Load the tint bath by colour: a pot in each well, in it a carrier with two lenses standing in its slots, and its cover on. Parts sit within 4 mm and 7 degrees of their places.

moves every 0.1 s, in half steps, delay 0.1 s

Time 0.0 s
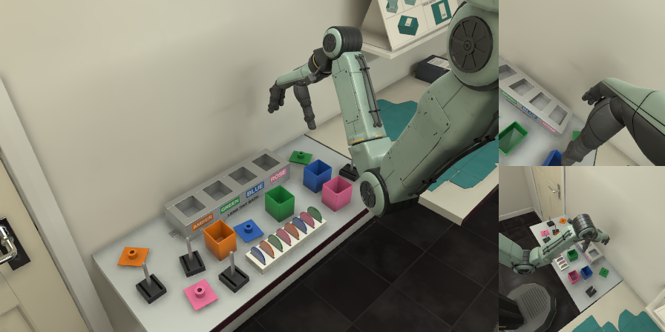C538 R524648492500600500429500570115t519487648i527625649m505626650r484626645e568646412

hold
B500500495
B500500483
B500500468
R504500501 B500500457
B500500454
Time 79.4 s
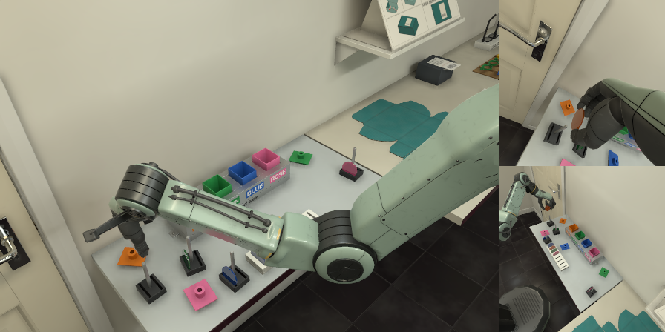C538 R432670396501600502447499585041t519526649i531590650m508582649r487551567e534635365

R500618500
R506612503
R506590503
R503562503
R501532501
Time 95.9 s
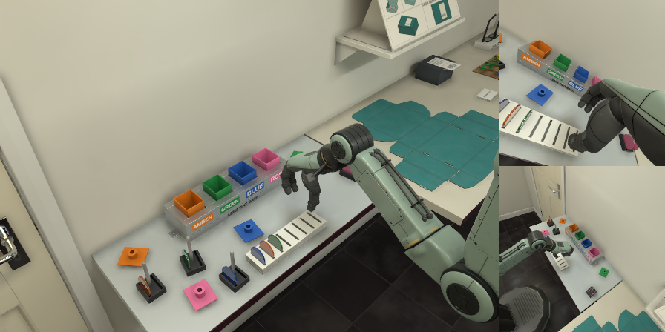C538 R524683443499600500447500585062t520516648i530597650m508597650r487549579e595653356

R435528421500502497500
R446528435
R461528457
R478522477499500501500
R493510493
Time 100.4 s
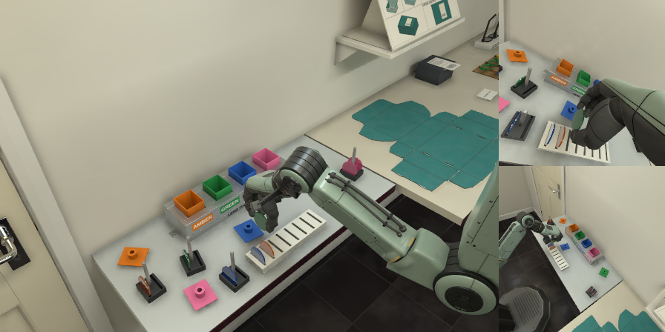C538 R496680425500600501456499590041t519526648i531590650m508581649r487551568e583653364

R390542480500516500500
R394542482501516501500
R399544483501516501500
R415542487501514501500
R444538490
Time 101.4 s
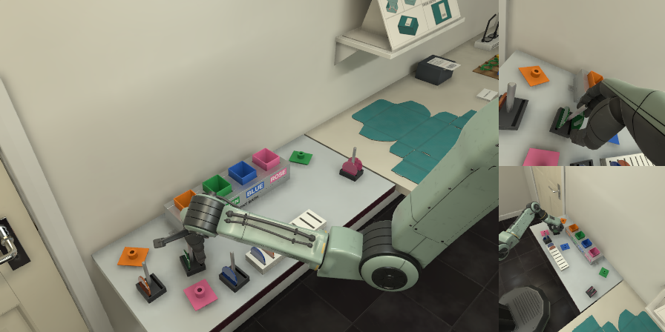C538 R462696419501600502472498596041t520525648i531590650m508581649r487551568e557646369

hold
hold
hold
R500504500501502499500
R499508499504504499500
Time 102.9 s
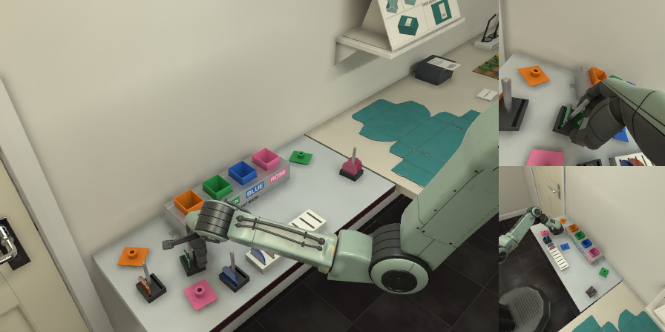C538 R462701419491600499474499597041t520525648i531590650m508581649r487551568e562648368

R500500500
hold
Rt501506499i499493499
R500502500t500502500i500498500
Rt500499500i500501500
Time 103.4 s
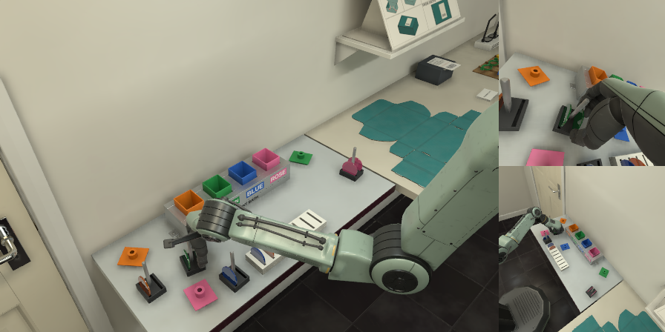C538 R462701419491600499474499597042t520525649i531590650m508581649r487551568e562648368

Rm500501500
Rt500499500i500501500m500502500
Ri500501500m500502500
Rt500497500i500503500m500504500
Rt500494500i500506500m500509501r500499503
Rt500493500i500507500m500512501r500498507
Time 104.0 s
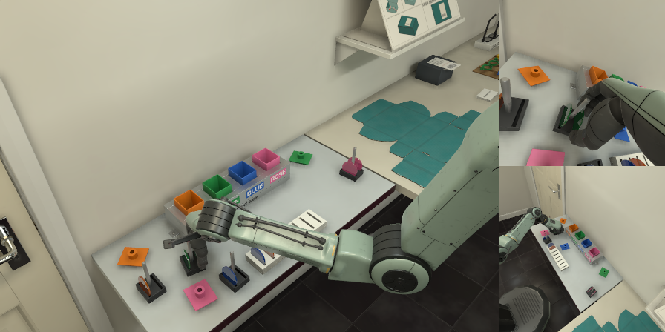C538 R462701419491600499474499597049t520522649i531593650m508585649r487551568e562648368

R501498501i500503500r500497508
R500478500m500505500r500499507
R501454499i500498500r500500505
R506422500r500500503
R516402502
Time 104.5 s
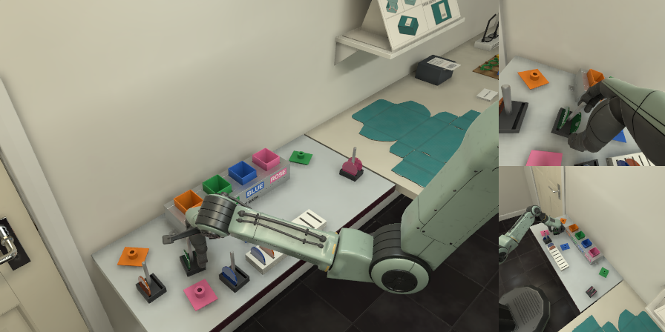C538 R462694419491600499474499597062t520516649i531597650m508596650r487549579e562648368

R548420504500492497500
R586458506502482493500
R612494510502478493500
R620518510502478493500
R619532508500478492500
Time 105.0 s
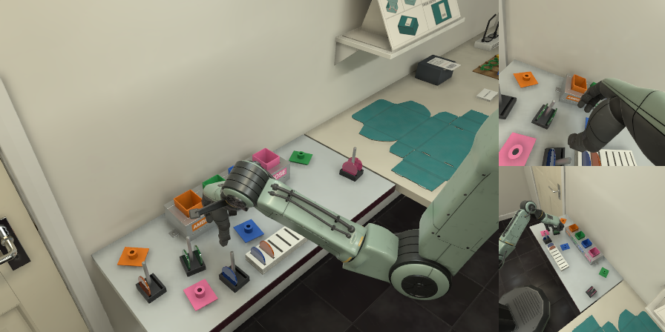C538 R482681421495600499462499592062t520516649i531597650m508596650r487548579e580652365

R609534507503478492500
R580534506503484494500
R551532504500492497500
R524520502
R507508502
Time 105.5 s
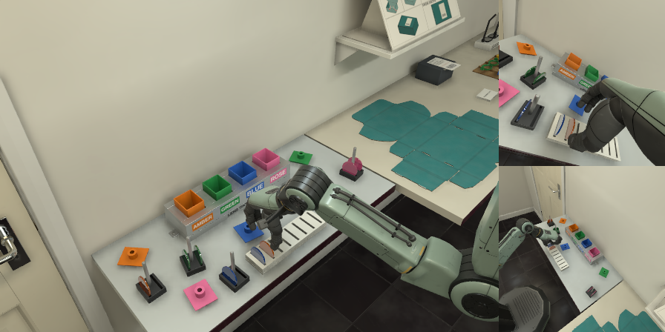C538 R505690422499600500449500586062t520516649i531597650m508596650r487548579e597653357

hold
hold
hold
hold
hold
R500512500
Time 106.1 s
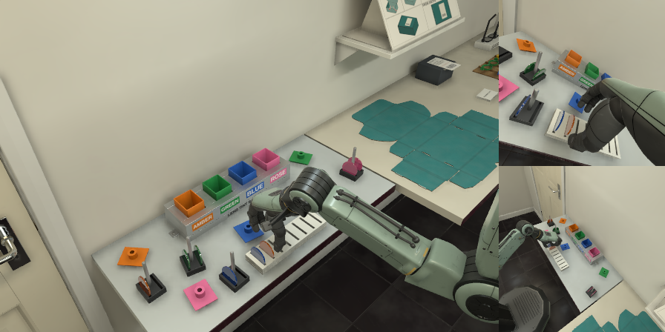C538 R505690422500600500449500586062t520516649i531597650m508596650r487548579e597653357

R500524500501498499500
R500534500
R500536500
R500534500
R500528500500498500500
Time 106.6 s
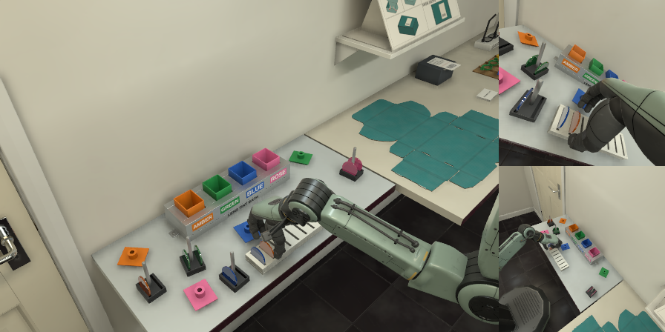C538 R505699422500600500448500585062t520516649i531597650m508596650r487548579e599653356

R500516500
hold
hold
Rt500502500i500498500m500498500
Rt500505500i500495500m500495500
Rt500509500i500492500m500492500
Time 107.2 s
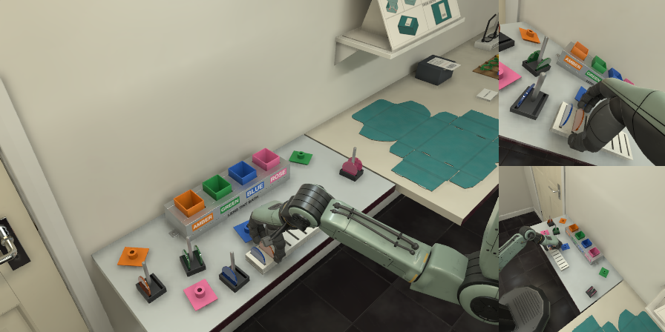C538 R505701422500600500447500585058t520518649i531594650m508594650r487548579e599653356

Rt499510500i500490500m500490500
Rt499504500i500494500m500495500
Rt500498500i500499500m500496500
Rt501503499i499497499m500500499
Rt501508499i499495499m500499499r500500497
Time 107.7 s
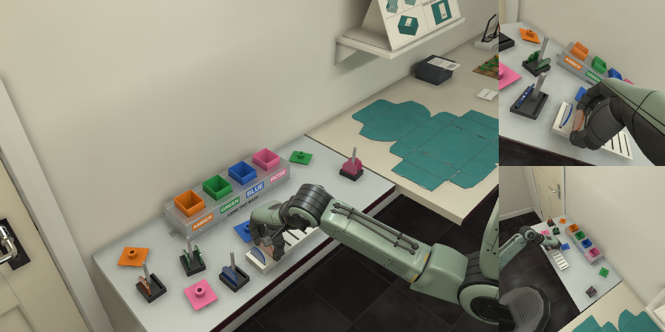C538 R505701422500600500447500585046t519522649i531588650m508585649r487548579e599653356

Rt501511498i499494499m500498499r500500496
hold
Rt501510499i499492499m500497500r500500497
Rr500500497
Ri499491498r500500497
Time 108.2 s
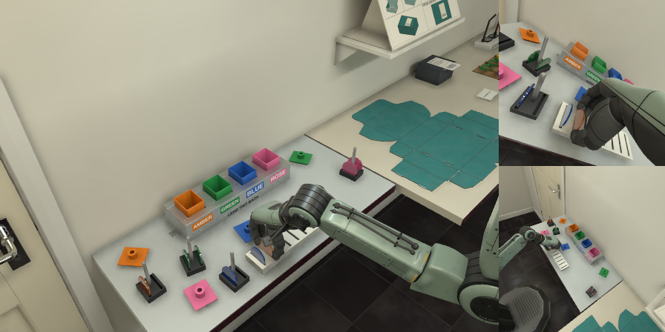C538 R505701422500600500447500585042t519525648i531589650m508582649r487548574e599653356

R500496500r500501497
R500478500
R499454501t502509499i499491499r500501497
R497422500
R489400497r500501498
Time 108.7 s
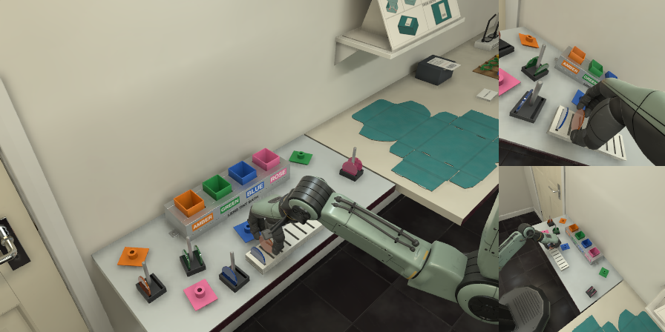C538 R505690422500600501447500585042t519525649i531589650m508581649r487550569e597653357

R461402488
R430418479r500502499
R403448471
R389478468
R383496465500500500500
